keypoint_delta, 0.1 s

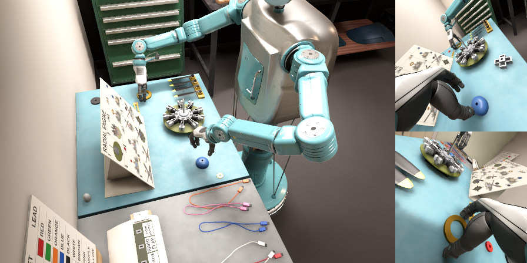R -250 948 1171, 0 100 -2, 3 -2 -100, 84, tips 16 -3 125, 21 96 125, 4 96 125. L 36 868 744, 0 100 0, 73 0 -69, 51, tips 15 -14 125, 21 -80 126, 5 -80 125. Base. Camera 962, 1 72 69, 100 -2 0

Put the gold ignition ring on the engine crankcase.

R500501499500499494500501511t500503500i500494500m500495500 L500500500496500503503500497t500500500i500500500m500500500 B500500500
